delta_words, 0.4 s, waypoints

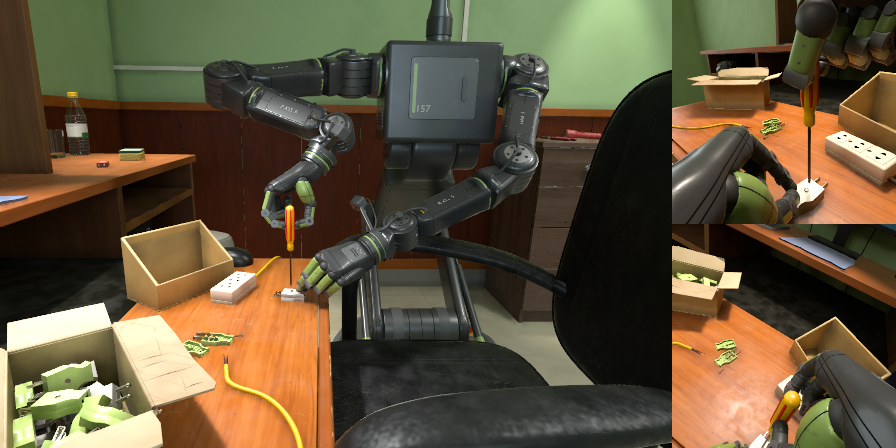R -88 204 757, 3 95 -31, -97 -4 -22, 6, tips 18 29 107, 19 55 108, 7 45 64, -10 43 57, -22 41 52. L -58 314 749, -67 73 12, 48 31 82, 0, tips 18 -38 120, 19 -49 124, 6 -45 63, -10 -43 56, -22 -42 51. Camera 342, 0 24 97, 100 -1 0

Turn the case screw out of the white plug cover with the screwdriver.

R right 1 down 4 near 2 close 6t500502498i501494497m500500500r500501499l500500500 L right 1 down 2 tipaway 0t498502501i500503499m500501501r500500500l500500500
